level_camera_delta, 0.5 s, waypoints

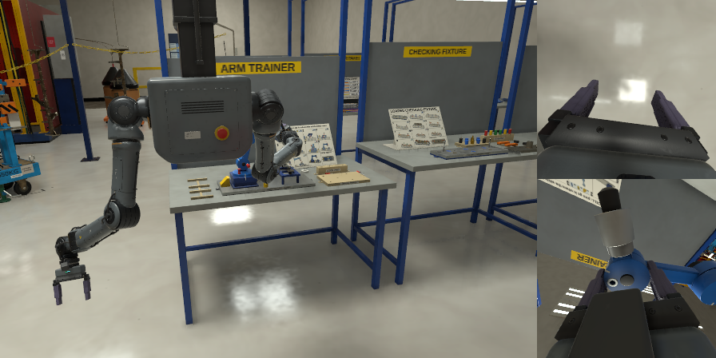R 49 375 2040, -27 -1 96, -82 53 -22, 72. L -764 861 1191, 14 91 -40, -98 8 -17, 94. Base. Camera 1456, 0 31 95, 100 2 0

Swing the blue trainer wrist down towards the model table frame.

R502518500492501523490 L500500499 B500500500
